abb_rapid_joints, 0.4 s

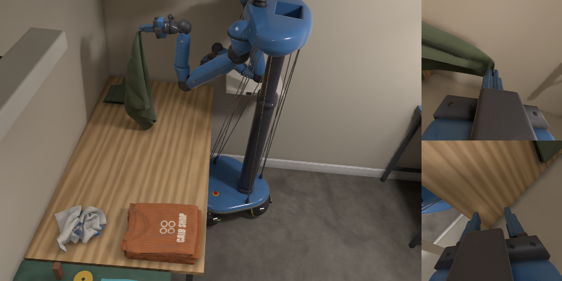R joints 7 -26 143 1 -95 -77, 335 -246 201, 37 -4 -93, 87 -34 36, 55. L joints -6 41 141 -8 -103 93, 590 193 662, 98 3 -20, 20 6 98, 3. Torso joints 776. Base. Camera -34 1851 1479, 9 -75 -66, -97 -20 10
T_ROB_R: MoveAbsJ [7.4,-26.4,143.1,0.7,-94.7,-77.0], vmax, fine, tool0;
T_ROB_R: g_MoveTo 55.3;
T_ROB_L: MoveAbsJ [-5.8,40.6,141.0,-7.6,-103.1,92.8], vmax, fine, tool0;
T_ROB_L: g_MoveTo 3.0;
Set_torso [776.1];
Set_base [0.0,0.0,0.0];

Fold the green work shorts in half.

T_ROB_L: MoveAbsJ [-5.9,41.5,140.9,-8.1,-102.4,92.6], vmax, fine, tool0;
T_ROB_L: g_MoveTo 4.6;
